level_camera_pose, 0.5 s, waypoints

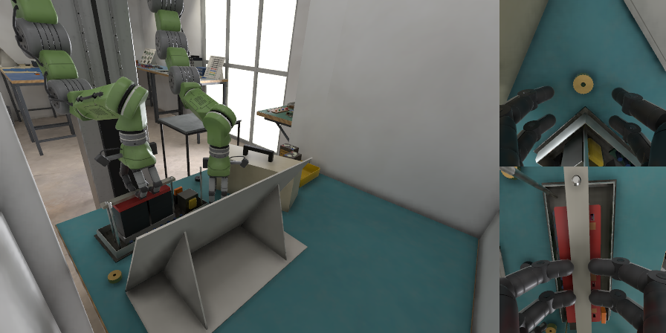R -268 376 549, 0 100 0, -75 0 66, 13, tips 18 -16 130, 18 13 130, -18 14 130, -18 -15 130. L -72 445 658, 0 100 0, 7 0 -100, 63, tips 18 39 146, 18 -40 146, -18 -40 146, -18 40 146. Base. Camera 494, 3 45 89, 100 -7 0
R433594387500600500425500566013t500500500i500500500m500500500r500500500 L482611415500600500507500400063t500500500i500500500m500500500r500500500 B500500500

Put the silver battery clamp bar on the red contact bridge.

R433595387500600500424500566012t500499500i500501500m500501500r500499500
